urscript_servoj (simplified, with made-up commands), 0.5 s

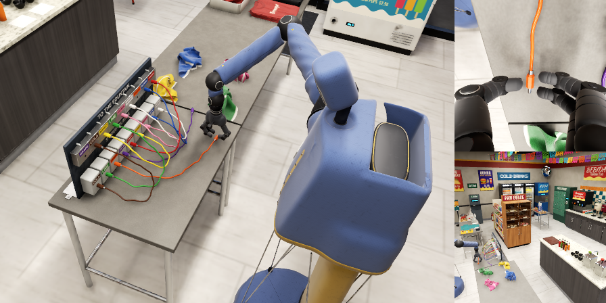R joints 100 64 -127 115 -67 -10 147, 592 -479 33, -2 -8 -100, 99 -16 -1, 25, tips 0 -24 159, 15 23 161, -15 23 160. Torso joints 762. Base. Camera 150 1082 1547, 16 -69 -71, -95 -30 8
servoj([1.7488, 1.1150, -2.2211, 2.0025, -1.1658, -0.1699, 2.5698])
rq_move(214)
set_thumb([0.000, -0.024, 0.159])
set_index([0.015, 0.023, 0.161])
set_middle([-0.015, 0.023, 0.160])
set_torso([0.762])
set_base([0.000, 0.000, 0.0000])

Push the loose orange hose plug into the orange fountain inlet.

servoj([1.6320, 1.1237, -2.1401, 1.9724, -1.1467, -0.2168, 2.5392])
set_thumb([0.000, -0.025, 0.159])
set_index([0.015, 0.022, 0.160])
set_base([0.000, 0.000, 0.0003])
